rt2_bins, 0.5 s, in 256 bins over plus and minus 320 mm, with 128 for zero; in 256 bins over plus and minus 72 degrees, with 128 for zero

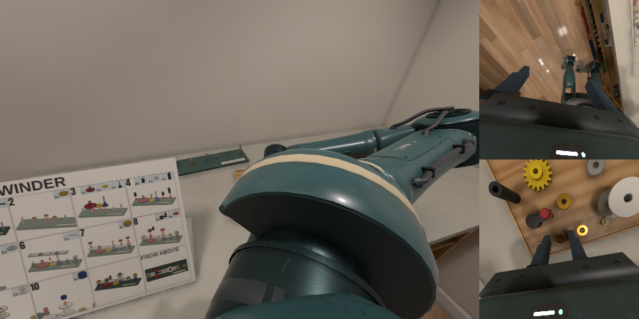R 168 -522 39, 14 -29 -95, -90 -43 0, 34. L 306 294 338, 0 0 -100, 0 -100 0, 110. Base. Head -66 34. Camera 66 -81 493, 34 -75 -56, -91 -41 0

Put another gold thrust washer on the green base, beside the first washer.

0 128 128 124 128 128 128 231 128 128 128 128 128 128 0 128 128 128 128 128
